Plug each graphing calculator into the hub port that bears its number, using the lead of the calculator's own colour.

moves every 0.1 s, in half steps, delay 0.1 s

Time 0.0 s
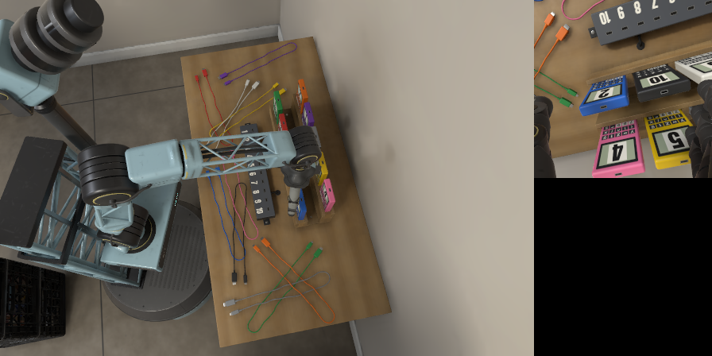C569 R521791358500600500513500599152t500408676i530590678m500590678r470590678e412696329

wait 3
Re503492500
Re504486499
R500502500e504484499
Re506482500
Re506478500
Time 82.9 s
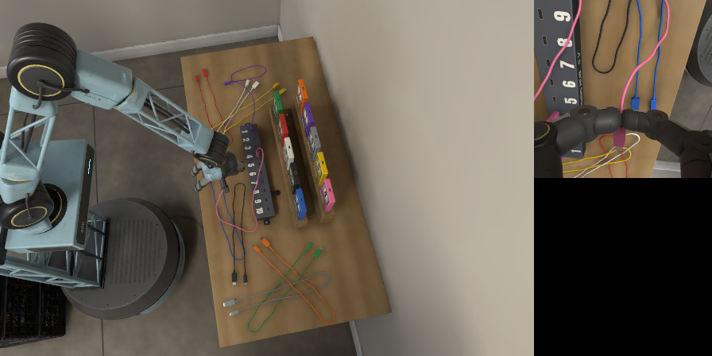C569 R462815375505599511402508480000t500487658i530603672m500507660r470603672e388658375

R538424439501530459500i500494503m500492496r500494503
R542428441499528459500t500505497m500491495r500495503
R547432445496524459500i500497502
R551436446493518459500r500498501
R545446455492510466500i500498501
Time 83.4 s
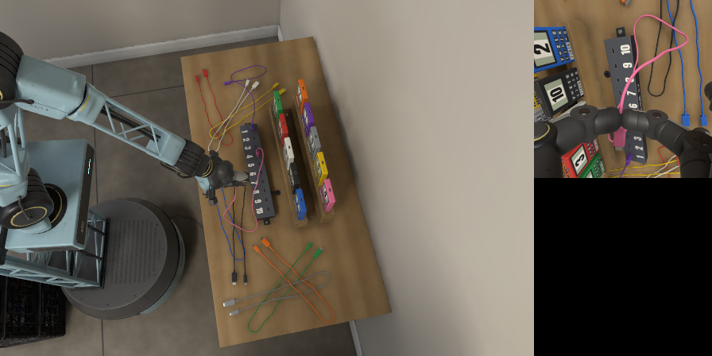C569 R474795359544590505410544504000t500487658i530596676m500507660r470596676e370645361

R538458465492504472500
R537466472492502475500
R535466470492500477500
R534464472492496480500e500496463
R534468475492494480500t500505498m500493496r500499500e501498467
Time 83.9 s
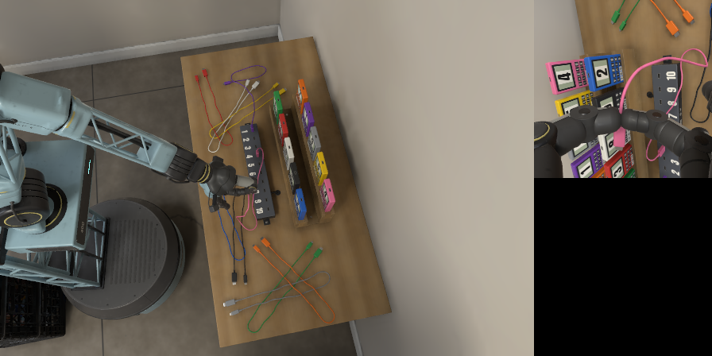C569 R485783348564577496423564502000t500487658i530594677m500507660r470595676e366642349

R534470475492496480500m500492495e506500469
R535468473492494480500t500505497m500491495e506500469
R544464470490490476500t500504498m500493496e510502467
R551460466487486473500
R559456460484482470500t500505497m500492495
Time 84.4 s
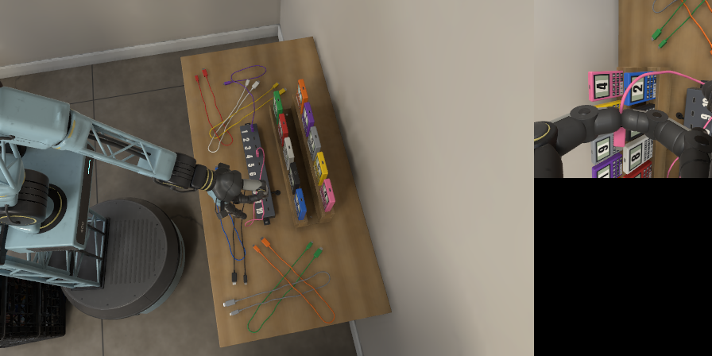C569 R496774340578562494437577490000t500487658i530594677m500507660r470594676e368642341

R569452459482478465500m500491495
R578452459479472462500
R585454463475470460500
R589454467473470459500
R595458476470472459500e578542470
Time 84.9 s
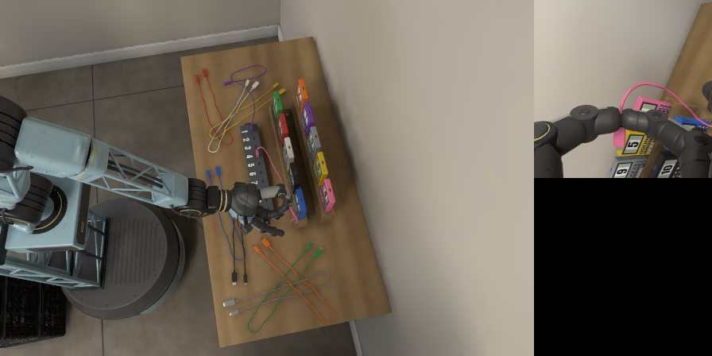C569 R516760330594534504470587461000t500487658i530594677m500507660r470594676e377646330

R600464484467474459500e586550479
R605470494463478458500e592558484
R609478504459482462500e591564494
R610484514455488469500e582562511
R600492530446492475500e572556530
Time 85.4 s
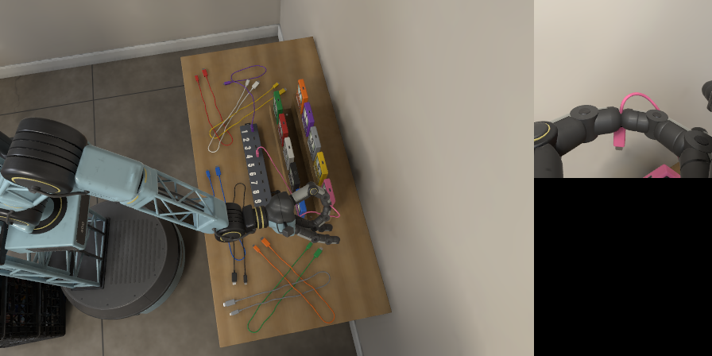C569 R545751328598505519510571430000t500487658i530594677m500507660r470594676e399659324

R583504544436494479500e561548547
R551522559434496482500e545538559
R507542572438496483500e528526565
R472560576442494484500e520520565
R453572572452494486500e520522562
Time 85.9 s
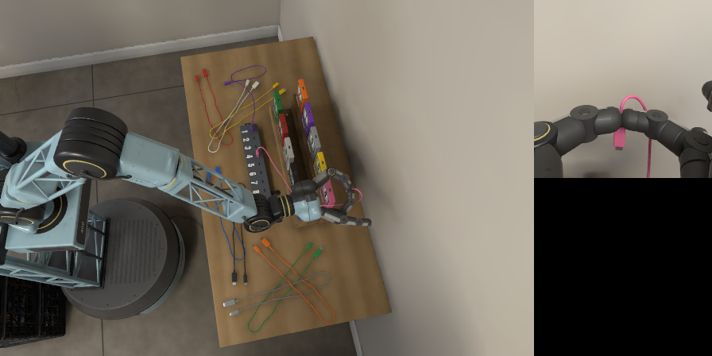C569 R558756342597500524524519405000t500487658i530594677m500507660r470594676e413670335

R458580559466496489500
R476580541483498494500
R493568524
R503550511m500492495
R504532504t500503498m500495497
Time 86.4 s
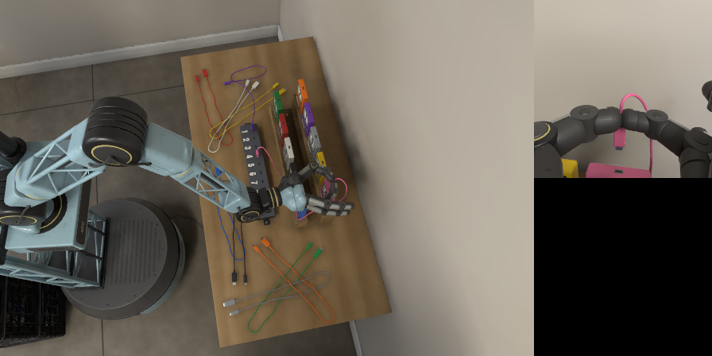C569 R551776354596500527527497404000t500487658i530594677m500507660r470594676e420679346

Rt500503499i500504498m500496498r500504498
R500502500i500507497r500507497
Ri500507496r500508497
R500500500i500506497r500506497
hold
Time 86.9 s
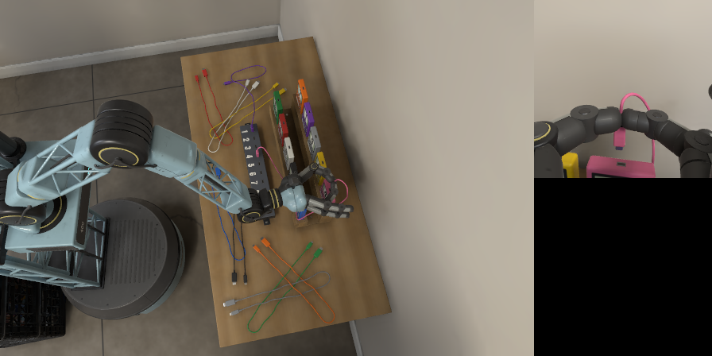C569 R551779355596500527527497404000t500487658i530602673m500507661r470602673e423682346

R499502499501500499500
R496510496503500492500i500501499m500495497r500502499
R496518493504500484500
R496522493504500482500t500503498
R496516493504500484500i500499501m500494497r500498501
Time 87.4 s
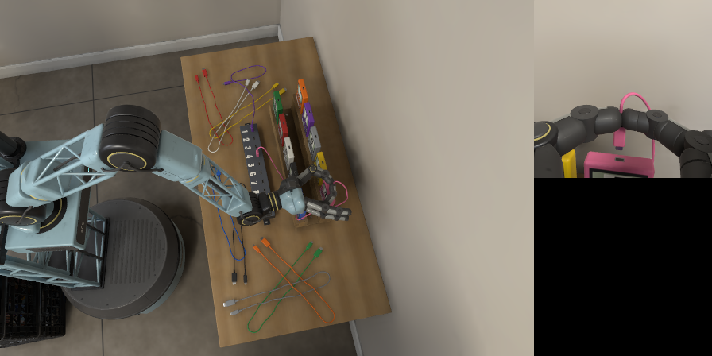C569 R551781354596492527527497404000t500487658i530604672m500507661r470605671e426686346

Rm500495497
Ri500499500r500499501
Rr500501500
Ri500501499
R497500500i500502499r500501499e499500507
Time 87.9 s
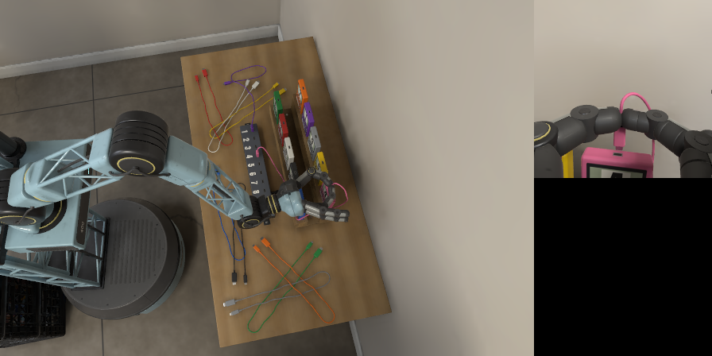C569 R550782353595487527527497404000t500487658i530603672m500507661r470604672e429691345

R493500499499500501500
R493502501
R499504501500500503500
R504508501
R507508501
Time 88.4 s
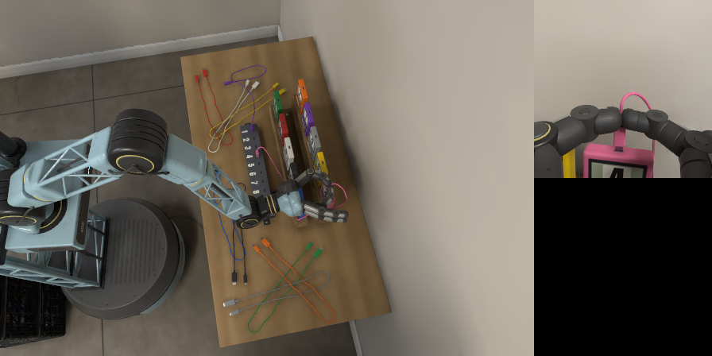C569 R550783353596489527527497404000t500487658i530605671m500507661r470605671e429690346

R507508501
R504506501
R500506500i500499501m500494497r500499501
Rt500504498i500497502r500497502
Ri500494503m500493496r500494503
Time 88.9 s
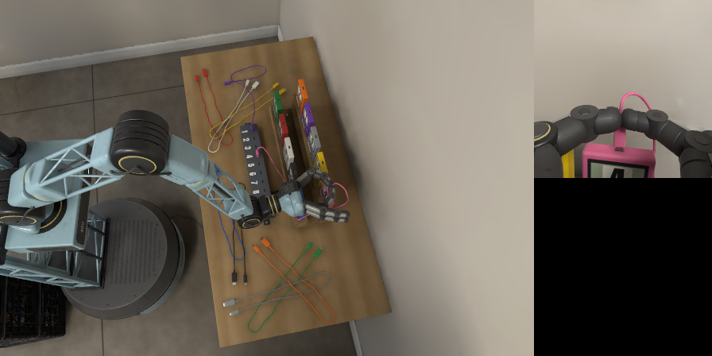C569 R551784353596489527527497404000t500487658i530604671m500507661r470604671e429691346

Rt500505497i500494503m500492495r500494503
Rt500506497i500494503m500491495r500494503
Rt500508495m500487492
R500506497t500509495m500486491
R499510496i500498501r500498501
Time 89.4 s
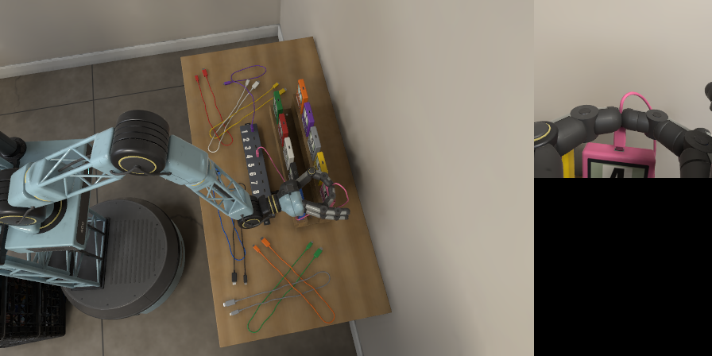C569 R551784353596489527527497404000t500487658i530597675m500507661r470597675e429691346

R499516496
R499522496
R499526496
R499530496
R500530497
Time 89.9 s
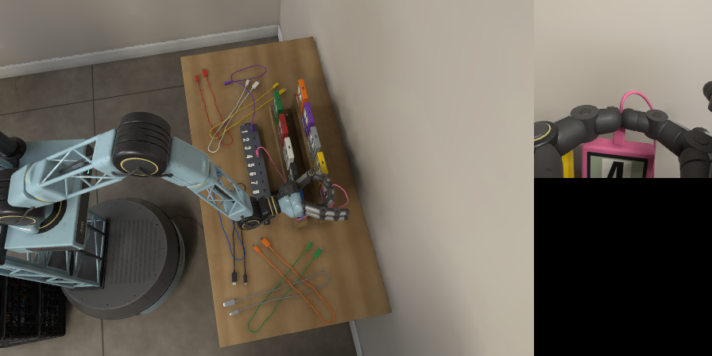C569 R550786353596488527527497404000t500487658i530595676m500507661r470596676e430693346

R499532499
hold
R500526497
R501514499
R501508499
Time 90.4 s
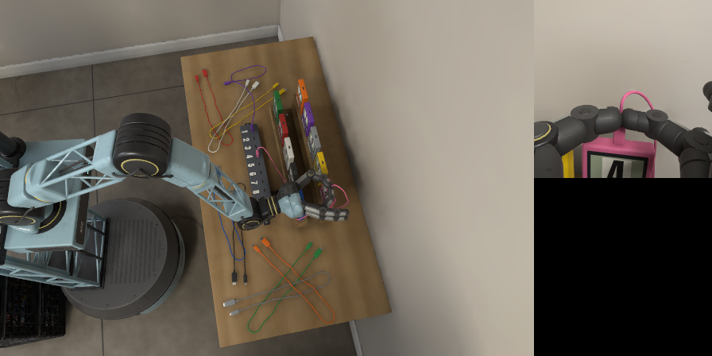C569 R550786353596488527527498404000t500487659i530595676m500507661r470595676e431693345

hold
hold
R500504497r500499500
R500500497t500506496i500506497m500491493r500506497
R499498499t500499498i500517491m500502497r500517491
Rt500493500i500521487m500510499r500526483
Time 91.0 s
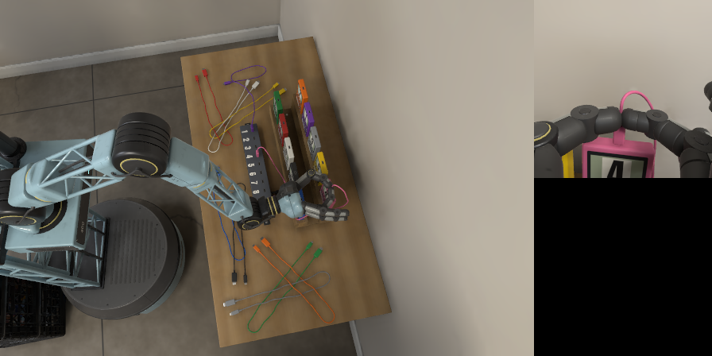C569 R550786353596489527527497404000t500487658i530599675m500507661r470598675e430692345

R492498497t500492500i500518488m500512500r500522484
R486498494t500493500i500514489r500514489e497496506
R470496490i500509492m500504501
R456494490t500499500
R448490487
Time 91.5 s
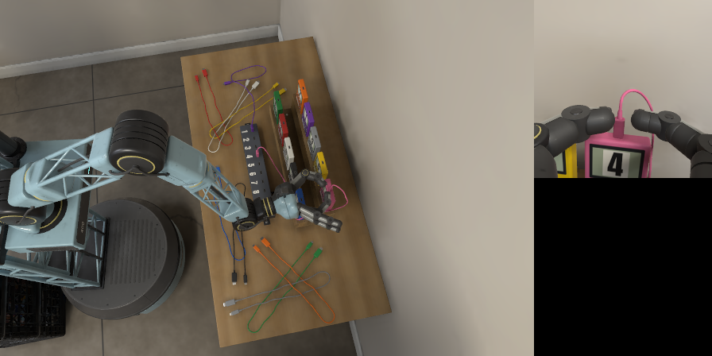C569 R545785351596489527527497404016t500479657i530623658m500519660r470625657e429691346

R442490490499500501500
R431488501496502513500
R419486510493504527500e429416517
R422486518490504538500e411404521
R432496525487504544500
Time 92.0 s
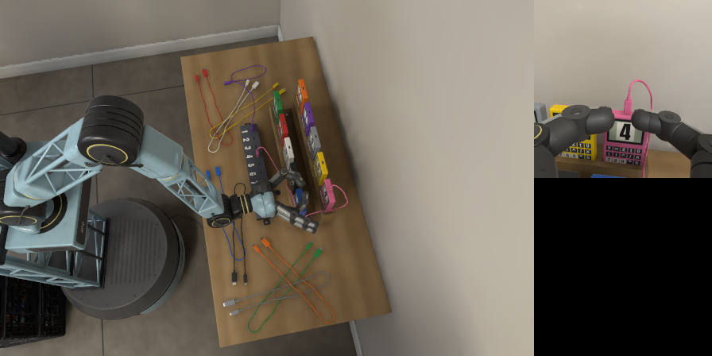C569 R527783351597503525525497403016t500479658i530624657m500519660r470625657e419677346

R435510528487504547500
R431524533487502547500
R428536535494504548500
R426544534501508549500
R426552534507510549500
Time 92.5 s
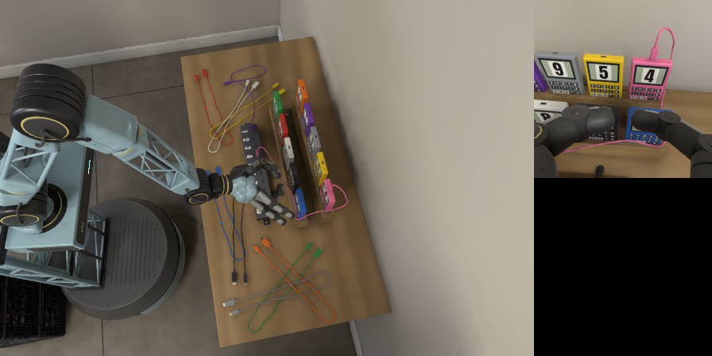C569 R508789360588544520521501402016t500479658i530624657m500519660r470625657e396657350

R426558534511514548500
R426562534516520547500
R425564535517522545500
R428562533517526545500
R432562531518532547500
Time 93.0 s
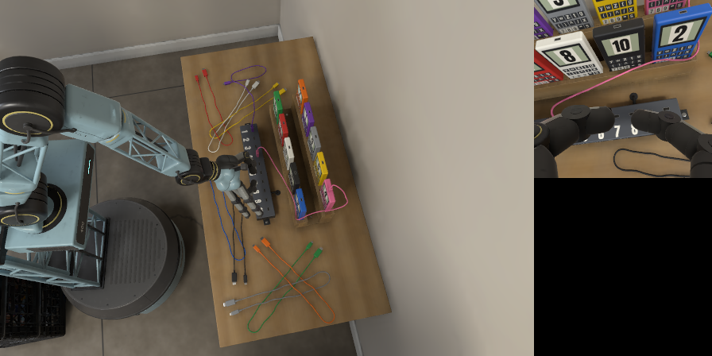C569 R487806369565574515500520402016t500479658i530624657m500519660r470625657e389653351

R435558531517536548500
R439554530514540548500
R443548528514544548500
R449544525513548547500
R455538523511550545500e525522525
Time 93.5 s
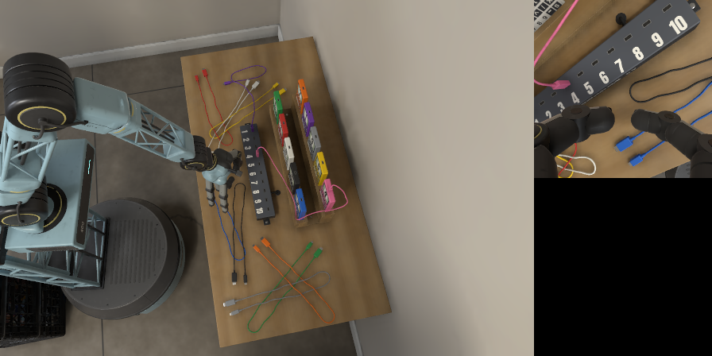C569 R469821378533594510454526415016t500479658i530624657m500519660r470625657e392655354

R459534521508550545500e530526524
R463534517504552547500e533532533
R466536517500550545500e538540538
R473540516500540537500e541540533
R477542511499528527500e541540524
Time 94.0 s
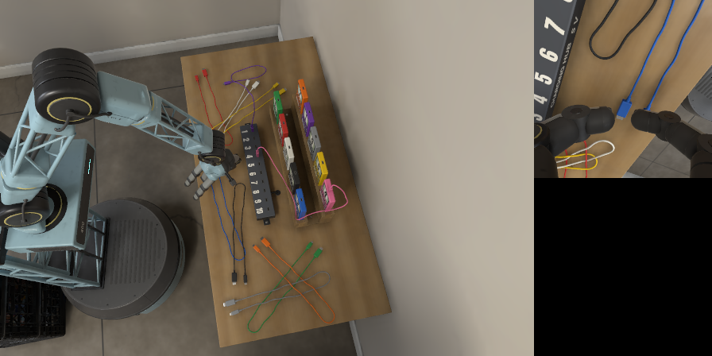C569 R457831384497600509415502448016t500479658i530624657m500518660r470625657e399663363

R483542506499514516500
R490538504
R496524501
hold
hold
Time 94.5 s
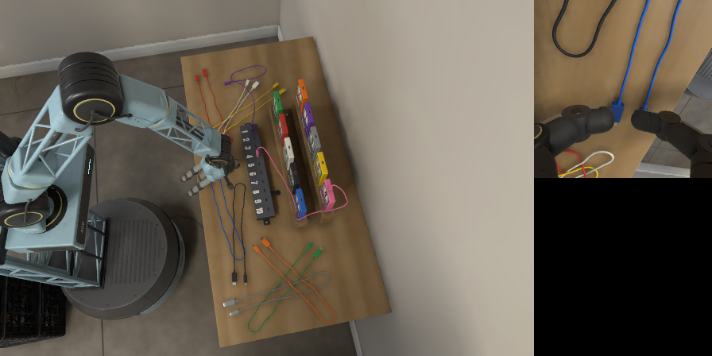C569 R454840385488599509410493456016t500479658i530624657m500518660r470625657e407670367

hold
hold
R500520503500502500500
R497538506
R497544506
R499534501
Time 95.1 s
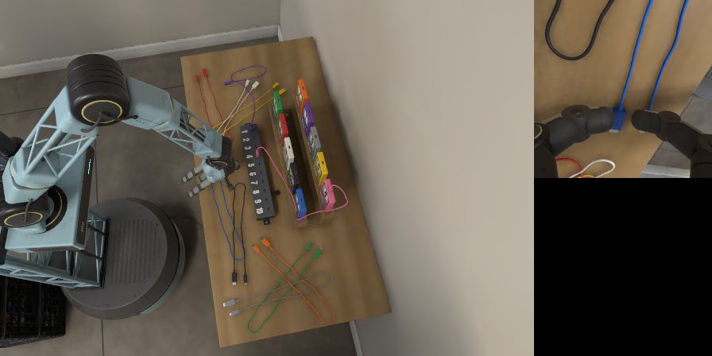C569 R453845386488599509410493457016t500479658i530624657m500518660r470625657e410673368

R500526500
R500520500501500499500
R500514500
R499508499
hold
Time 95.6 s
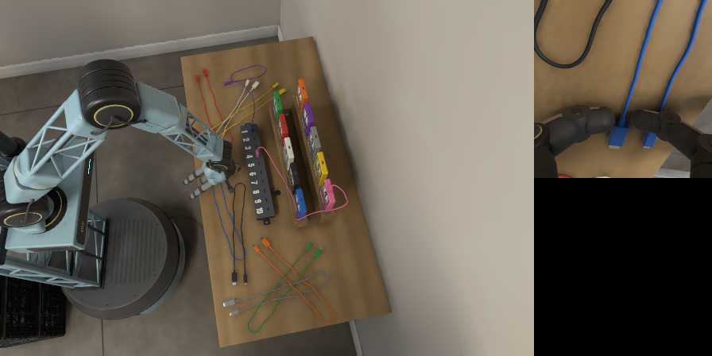C569 R454851386489599510410494457016t500480657i530624657m500518660r470625657e414678368

R499504499
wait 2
Rt500503501m500496500
Rt500504501m500495500
Rt500504501m500495500
Rt500503501m500495500
Rt500503501m500495500
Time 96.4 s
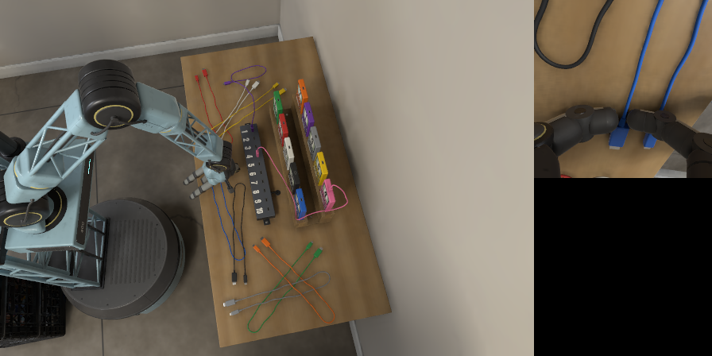C569 R454851386490599510410495457007t500483657i530624657m500514660r470625657e414678368

Rt500503501m500495500
Rt500503501m500495500
Rt500503501m500495500
Rt500499501m500499500
Rt500501499i500499501m500496498r500498502
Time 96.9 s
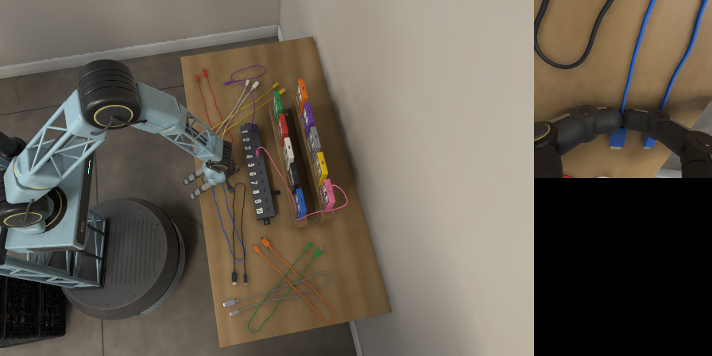C569 R454851386490599510410495457000t500487658i530624657m500508661r470625657e414678368

Rt500503499i500497503m500494497r500493506
Rt500503499i500496504m500494497r500493506
R499500499499500501500i500493505m500494497r500492506
R499494499t500504498i500492506m500493496r500492506
R500484500497500506500t500503499i500492506m500495497r500492506
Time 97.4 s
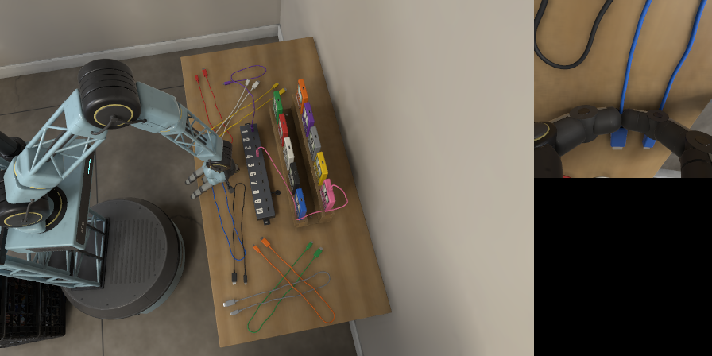C569 R453851386489599509410494457000t500486658i530617663m500507660r470615665e414677369

R501478501494498511500i500494504m500495497r500492505
R503476503494498514500t500502499i500493504m500496498r500494504
R501474501493498516500t500503499i500494504r500495503
R501478499494498511500i500496503m500495497r500495503
Ri500497503
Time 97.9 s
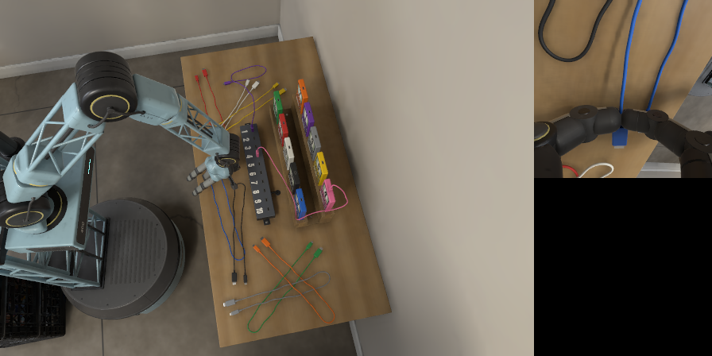C569 R454844386478598504412483456000t500486658i530608669m500507660r470606671e412677373

Ri500495503m500496498
Ri500496502r500499500
Ri500498501
Ri500501500r500501499
Ri500506496r500506496
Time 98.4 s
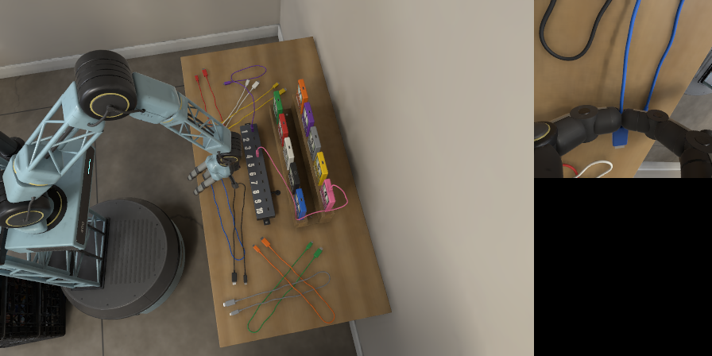C569 R454844386477597504412481456000t500487658i530604672m500507660r470603672e412677373

Ri500506496
Ri500506496r500506496
Ri500506496r500506496
Ri500506496r500506496
Ri500506496r500506496
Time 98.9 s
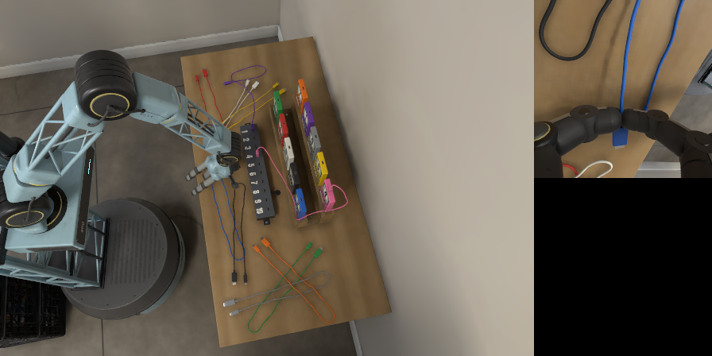C569 R454844386477597504412481456000t500487658i530612666m500507660r470611667e412677373

Ri500506496r500506496
hold
hold
hold
R497498523499496499500
R494498548497488497500e479506555
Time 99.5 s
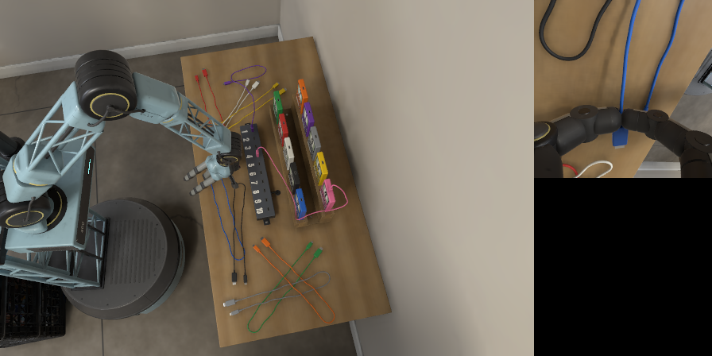C569 R454844386477597504412481456000t500487658i530619662m500507660r470618662e412677373

R493498566492462494500
R493498569486434489500
R494492562487418490500
R492488557492414492500
R496482547499416487500
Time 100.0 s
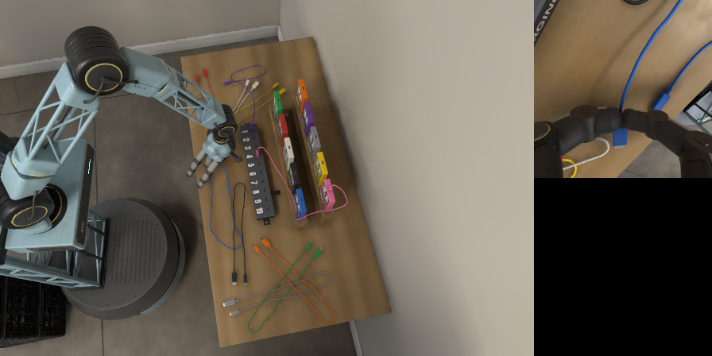C569 R452843401485598488438481424000t500487658i530619662m500507660r470618662e403678392

R496478541506420483500
R497478528513430473500
R501482518520438466500
R504482513524440465500
R508482508525440463500
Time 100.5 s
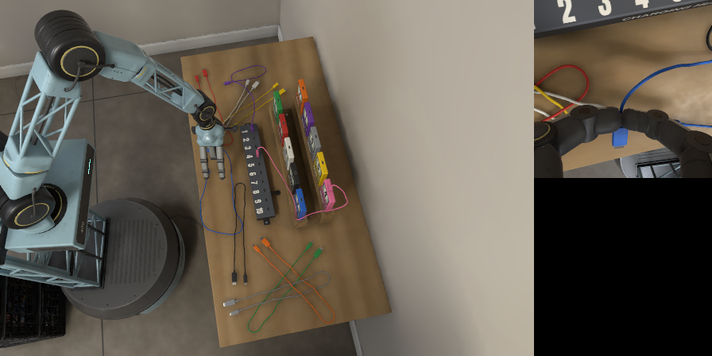C569 R452838411514599492500492400000t500487658i530619662m500507660r470618662e391670394

R510482507528442463500
R508482508530448465500
R511482506531456466500
R516482507533470465500e538512467
R520480508534486463500e547524479
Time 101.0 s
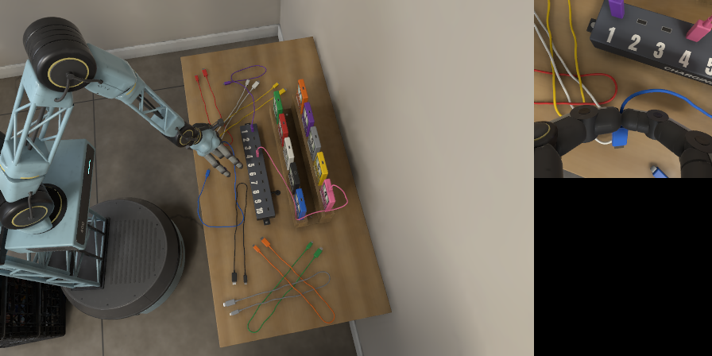C569 R456833414541586530550506414000t500487658i530619662m500507660r470618662e392665383

R520480508530506462500e535532510
R523482506525522463500e518540547
R520486508518530465500
R521488507514536466500
R521488507510540467500
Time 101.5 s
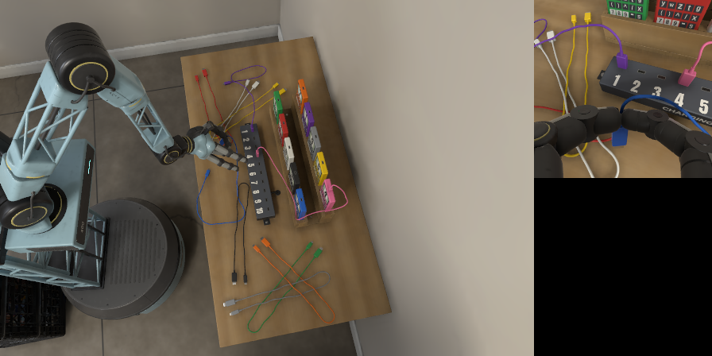C569 R462828418568560543548508413000t500487658i530619662m500507660r470618662e398673388

R523490508507540467500
R524492510503538466500
R530494510499538465500
R541496513497534463500
R552500518494528463500e493582578
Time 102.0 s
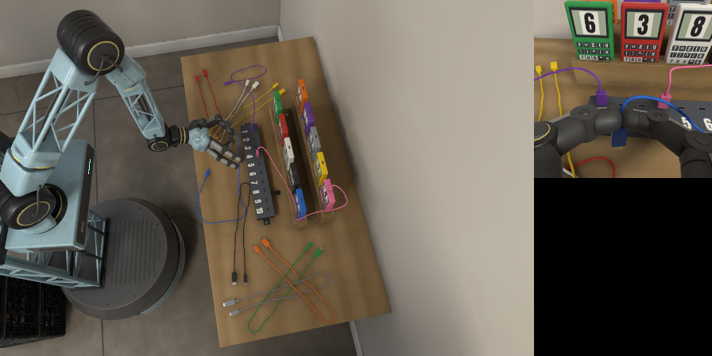C569 R469824420592534518519502402000t500487658i530619662m500507660r470618662e395686410

R562508517494518475500e504570552
R566514516e518544518
R558516507e523528500
R541514504
R520510503500502500500
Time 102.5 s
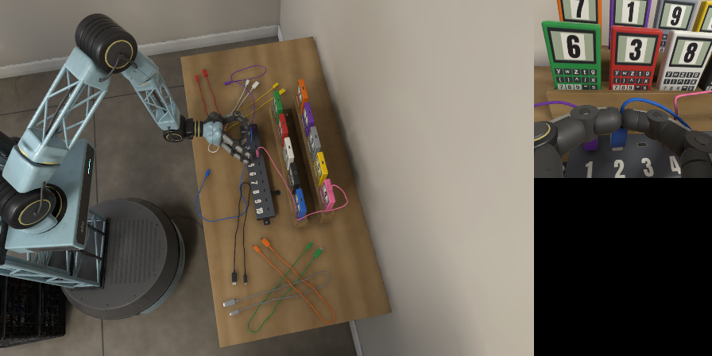C569 R484826424598517505506496400000t500487658i530619662m500507660r470618662e397700420

hold
hold
hold
hold
hold
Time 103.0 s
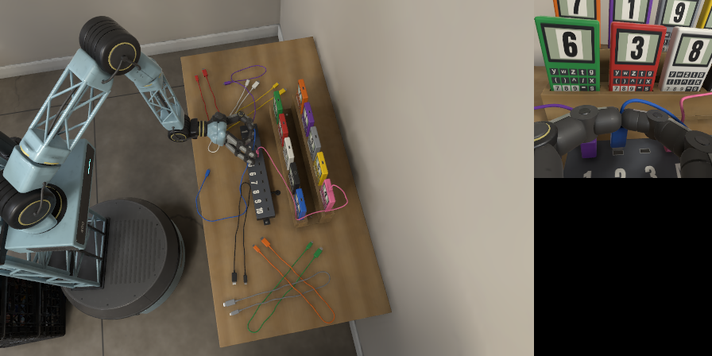C569 R487827425598517504505496400000t500487658i530619662m500507660r470618662e398702420

R499504499501498496500
R497506497501494493500
R497508497501494493500
R496508496501494493500
R499508499
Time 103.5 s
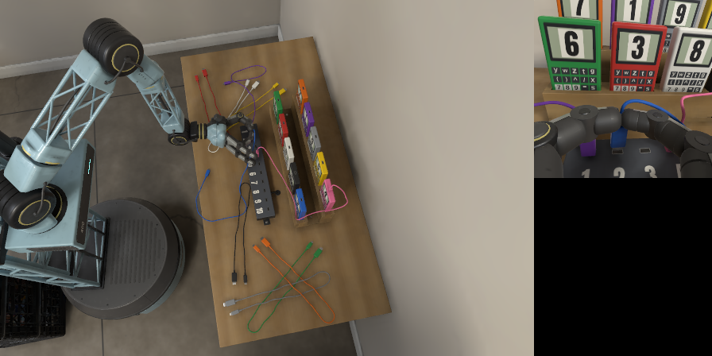C569 R486828425599514507508497400000t500487658i530619662m500507660r470618662e399705421

R503508500
R504506499501500499500
R504506499
R503506500500496500500
R500506500500492500500
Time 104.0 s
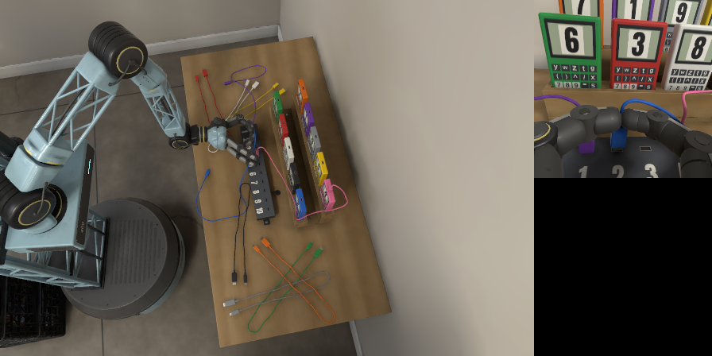C569 R487830424599511509509497400000t500487658i530619662m500507660r470618662e400709422

R501504499500492500500
hold
Ri500505495r500505496
R499502499
Ri500505496
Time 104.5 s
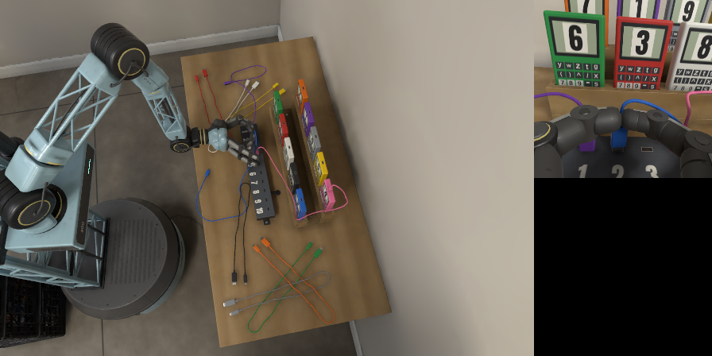C569 R487831424598511514514497401000t500487658i530621660m500507660r470620660e401709422

Ri500501500r500503497
Ri500501500
Ri500501499r500502498
Ri500503497r500501500
R499506499i500503497
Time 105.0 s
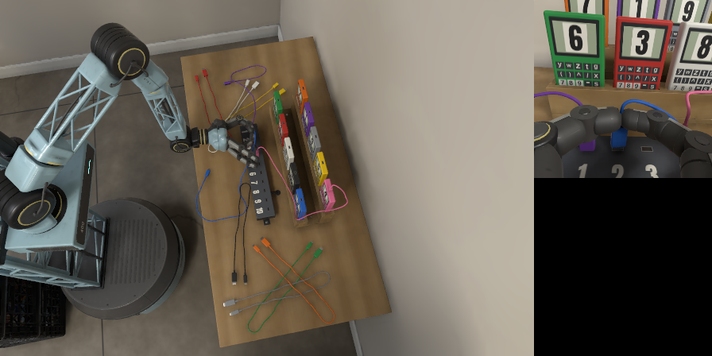C569 R487831424598511514514497401000t500487658i530624657m500507660r470624657e401709422

R499514499r500501499
R499520499
R499524499r500503497
R500526497
R501528499
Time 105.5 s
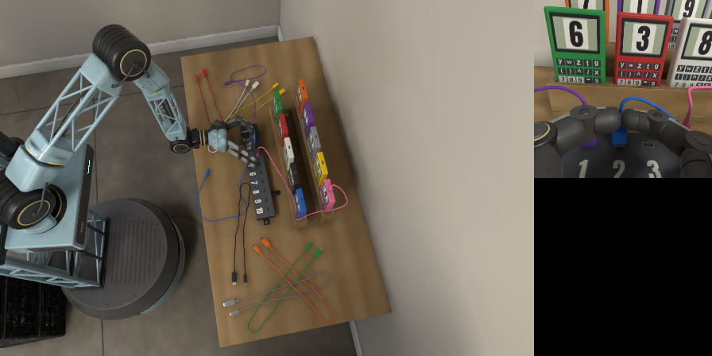C569 R487833425599510514514498401000t500486658i530625657m500507660r470623658e402712422

R501524499r500503497
Rr500503497
R501522499
R501510499
R501500499t500502499e492498506
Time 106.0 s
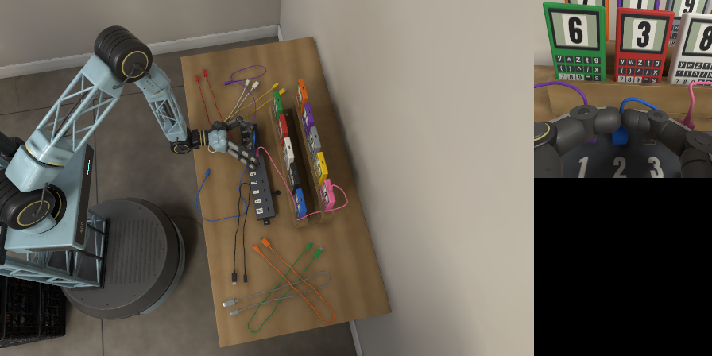C569 R487834425598510514514498401000t500486658i530625657m500508660r470627655e403713422

hold
R501500499
hold
hold
R501498499t500501500i500501499m500505500r500497503
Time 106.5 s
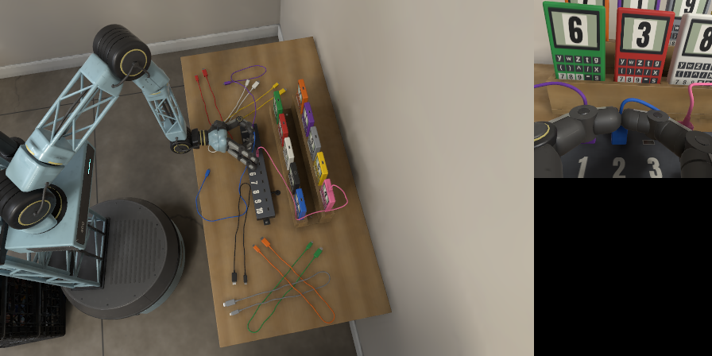C569 R487833425598511514514497401000t500486658i530625657m500507660r470628654e402712423

R501494499t500497499m500509499
R500494497t500492499m500514499
R499496499i500501499m500509500
R493498499t500495500m500504501
R483498497m500500501
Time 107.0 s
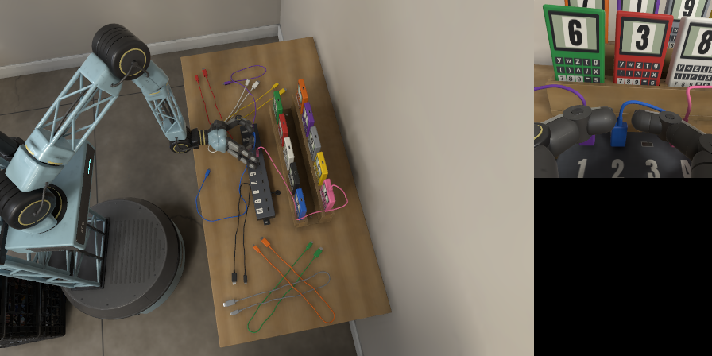C569 R486832424598511514514497401016t500480657i530624658m500519659r470625656e402711423

R469496494
R456494493t500500501m500499500
R448486493
R445480493
R445476493e470478510
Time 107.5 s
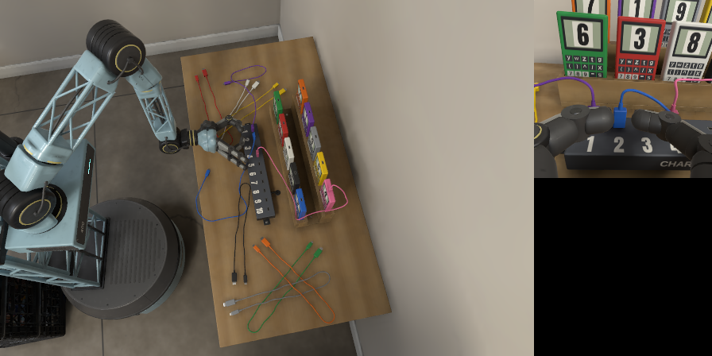C569 R476830423598511514514497401017t500479658i530624658m500519660r470625656e399709424

R445476490
R449474489
R456472484500500503500
R463480477496492518500
R467488470494486534500
